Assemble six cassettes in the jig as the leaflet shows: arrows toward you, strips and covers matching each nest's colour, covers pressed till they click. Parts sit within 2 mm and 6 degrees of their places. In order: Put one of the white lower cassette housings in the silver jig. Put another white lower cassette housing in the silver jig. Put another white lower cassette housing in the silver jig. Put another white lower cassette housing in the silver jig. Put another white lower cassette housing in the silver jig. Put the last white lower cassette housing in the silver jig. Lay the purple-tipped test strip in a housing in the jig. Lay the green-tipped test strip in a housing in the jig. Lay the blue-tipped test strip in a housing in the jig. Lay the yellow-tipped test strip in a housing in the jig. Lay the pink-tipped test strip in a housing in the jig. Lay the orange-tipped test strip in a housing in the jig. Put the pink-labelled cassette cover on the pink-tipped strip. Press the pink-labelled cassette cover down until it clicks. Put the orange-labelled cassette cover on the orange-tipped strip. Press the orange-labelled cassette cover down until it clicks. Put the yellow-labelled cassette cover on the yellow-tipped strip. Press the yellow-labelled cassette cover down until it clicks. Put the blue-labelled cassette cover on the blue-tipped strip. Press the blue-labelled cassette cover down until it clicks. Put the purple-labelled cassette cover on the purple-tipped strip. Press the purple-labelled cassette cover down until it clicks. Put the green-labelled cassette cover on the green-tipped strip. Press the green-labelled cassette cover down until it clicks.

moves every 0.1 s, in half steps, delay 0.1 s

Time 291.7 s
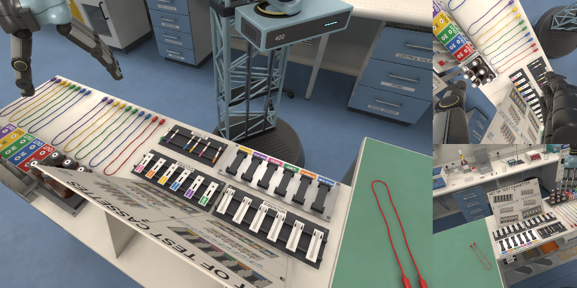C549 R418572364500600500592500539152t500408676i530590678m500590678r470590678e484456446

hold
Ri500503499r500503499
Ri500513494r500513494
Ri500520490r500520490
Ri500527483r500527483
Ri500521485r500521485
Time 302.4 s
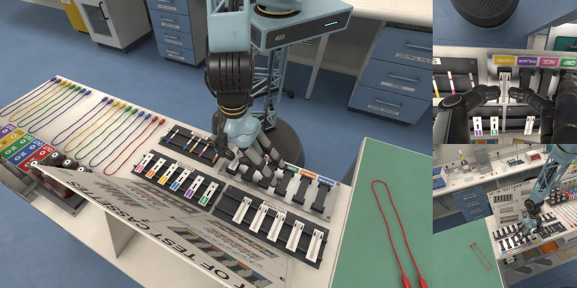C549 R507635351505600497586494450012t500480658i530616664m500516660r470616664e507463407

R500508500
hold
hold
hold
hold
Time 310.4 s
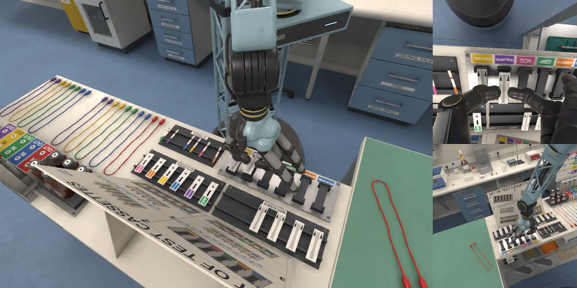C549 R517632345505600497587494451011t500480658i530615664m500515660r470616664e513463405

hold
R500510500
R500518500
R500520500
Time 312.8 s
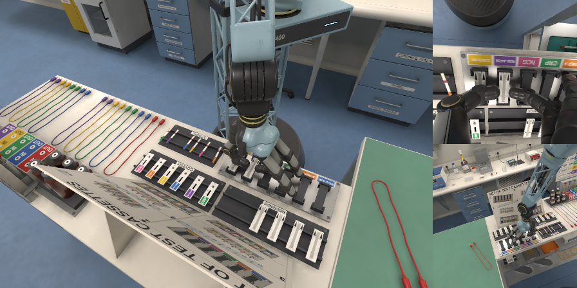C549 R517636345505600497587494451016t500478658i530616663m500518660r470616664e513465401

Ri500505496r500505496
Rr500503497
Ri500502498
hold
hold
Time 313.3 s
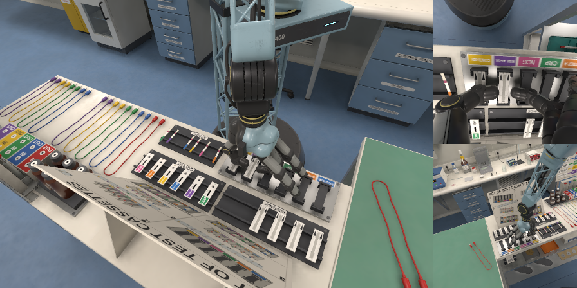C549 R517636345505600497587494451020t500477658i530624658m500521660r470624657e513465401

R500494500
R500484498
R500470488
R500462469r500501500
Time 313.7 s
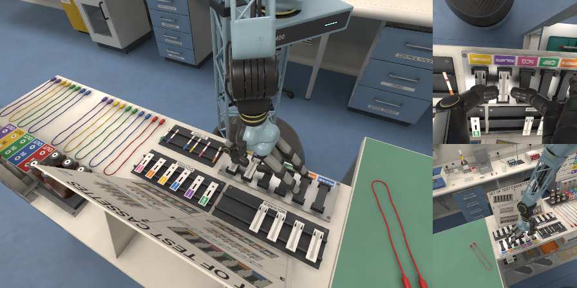C549 R517634345505600497587494451020t500477658i530624657m500521660r470624657e513465402

R500470435i500501500
R502486407
R503498391
R501500390
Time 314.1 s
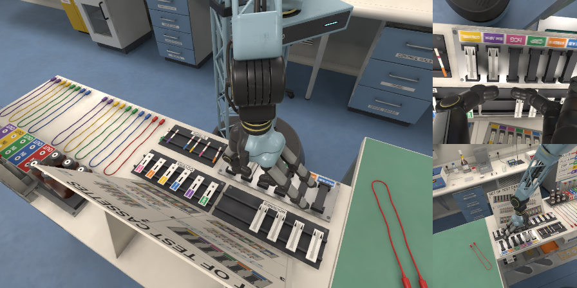C549 R517629330505600497587494451020t500477658i530625656m500521660r470625657e513465401

R502504405
R501510423
R502516449
R499518473
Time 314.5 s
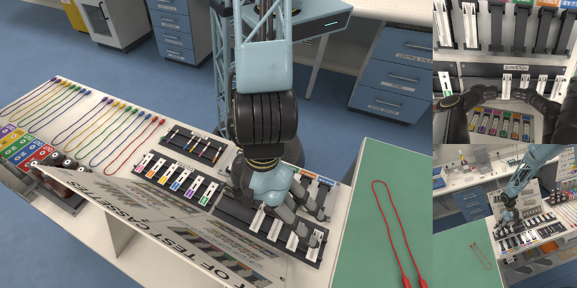C549 R518630312505600498587494451020t500477658i530625657m500521660r470625657e513474391

R500512492
hold
hold
hold
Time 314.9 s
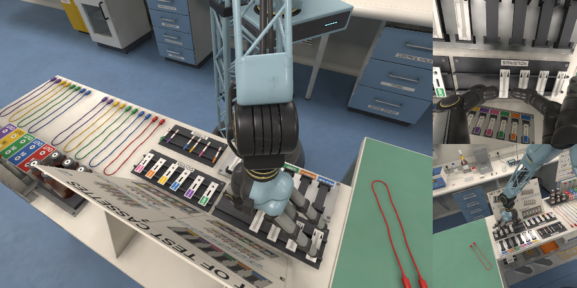C549 R518633310505600497587494451020t500477658i530625657m500521660r470625657e513477388

hold
R500510500
R502518500
R502520500
R500514500
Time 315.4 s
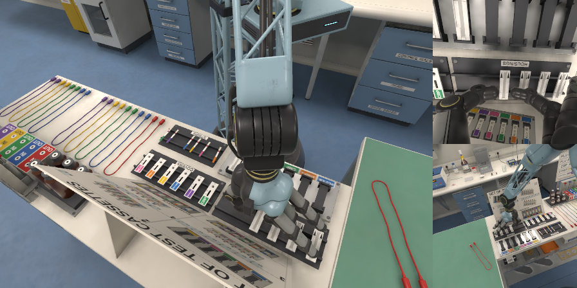C549 R518634310505600497587494451020t500477658i530625657m500521660r470625657e513478387

R500510500
R500508500
hold
hold
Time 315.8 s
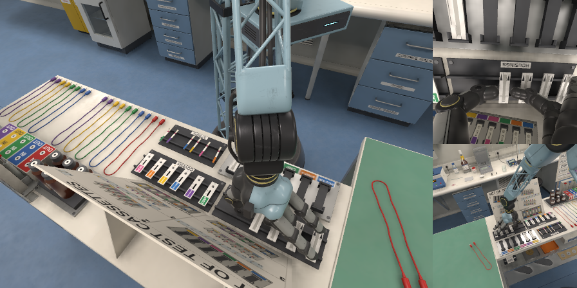C549 R518637309505600497587494451020t500477658i530625657m500521660r470625657e513480386

R500500500
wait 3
Rt500504500m500497500
Rt500505500m500495500
Rt500505500
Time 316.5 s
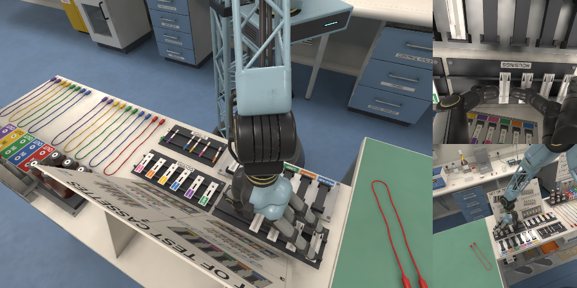C549 R518637309505600497587494451017t500478658i530625657m500519660r470625657e513480386

Rt500504500m500495500
Rt500498500m500499500
Rt500499499i500498502m500498499r500498501
Ri500497503r500497503
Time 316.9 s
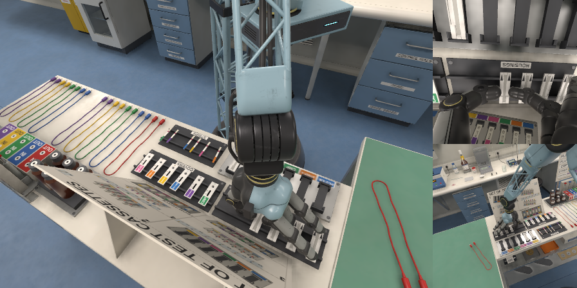C549 R518637309505600497587494451012t500480658i530625657m500516660r470625657e513480386

Rt500501499i500496503m500497499r500497503
Ri500497503m500498499
Ri500498502
Ri500496503r500499500
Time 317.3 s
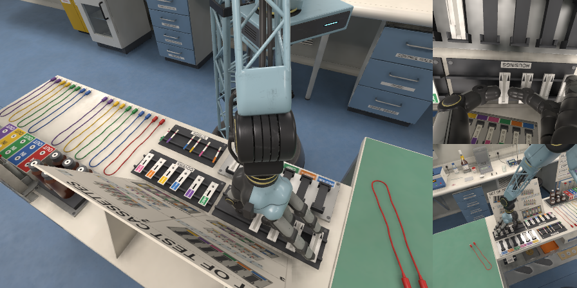C549 R518637309505600497587494451012t500480657i530621660m500515660r470620661e513480386

Ri500498501
Rr500498502
Rr500497503
Ri500505496
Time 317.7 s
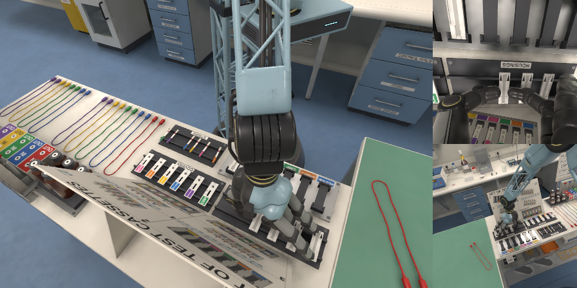C549 R518637309505600497587494451012t500480657i530614666m500515660r470619662e513480386

R500496500r500501499
R500490500r500502498
R503478507
R505464515
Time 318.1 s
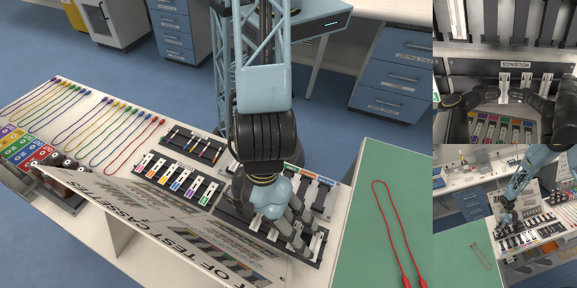C549 R518636309505600497587494451011t500480657i530616665m500515660r470616664e513479386

R512460535
R520472565
R528488587
R530496596
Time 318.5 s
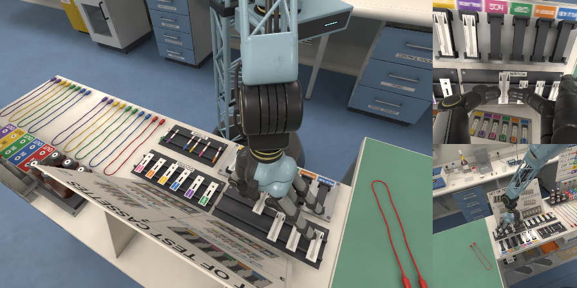C549 R521629319505600497587494451011t500480657i530616664m500515660r470615665e515472393

R528500589
R524504576
R518508554
R510512532
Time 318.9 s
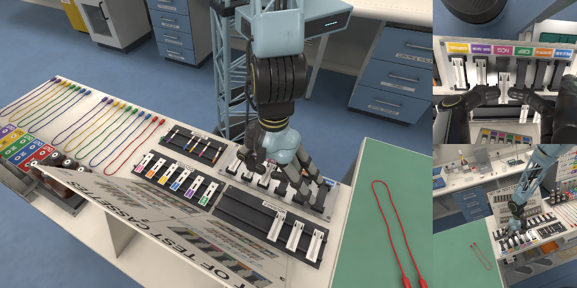C549 R526630336505600496587494451011t500480657i530616664m500515660r470615665e519464400

R505512515
hold
hold
R500500500
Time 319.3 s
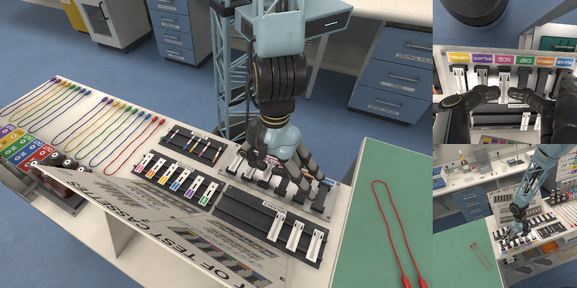C549 R527632339505600497587494451011t500480657i530616664m500515660r470615665e519464401

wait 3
R500510500
R500518500
R500520500
R500516500
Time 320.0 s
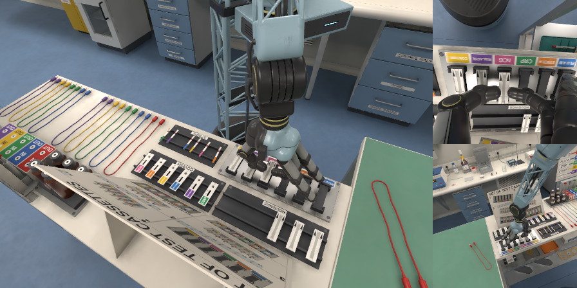C549 R527634339505600497587494451011t500480657i530616664m500515660r470615665e519465399

R500510502
R500508500
hold
Rt500501500
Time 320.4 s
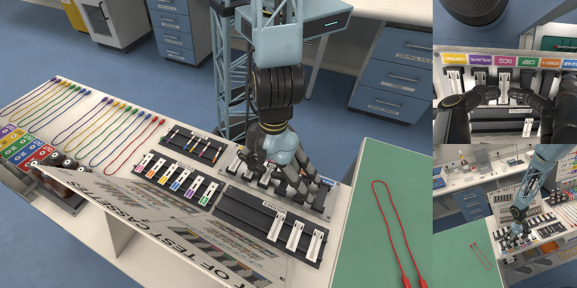C549 R527636339505600497587494451011t500480657i530616664m500515660r470615665e519466398

R500500500
hold
hold
Ri500502499m500499500r500502498
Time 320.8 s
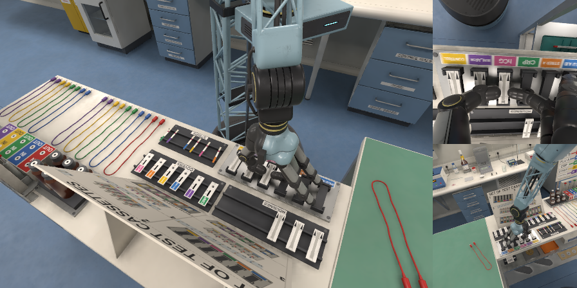C549 R527636339505600497587494451011t500480658i530616664m500515660r470615665e519466397

Rt500500499i500501500m500499500r500501500
Rt500499500m500501500
hold
Rt500498500i500499501m500502500r500500501
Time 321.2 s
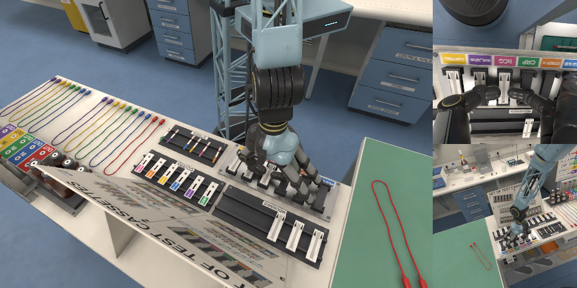C549 R527636339505600497587494451012t500480657i530617664m500515660r470614666e519466397

Rt500498500m500502500r500501500
Rt500497500m500503500r500499501
Rm500503500
hold
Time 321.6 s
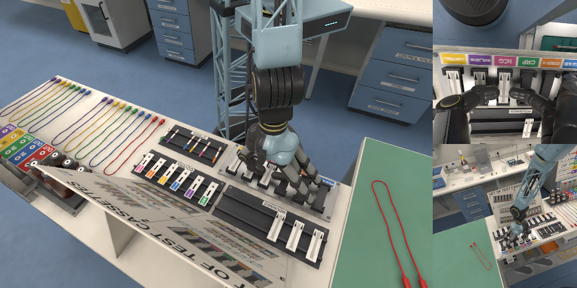C549 R527636339505600497587494451017t500478657i530616664m500518660r470615665e519466397

hold
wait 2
R500494500
R500484498
R500470488i500502498m500501500r500503497
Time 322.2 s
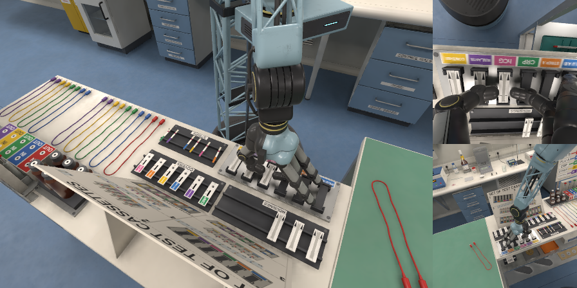C549 R527636339505600497587494451019t500477657i530616664m500520660r470614666e519466398

R500462469i500505495r500507495
R500472437i500507494r500506495
R499486408i500506495r500509493
R500498392i500504497r500505496e493542452
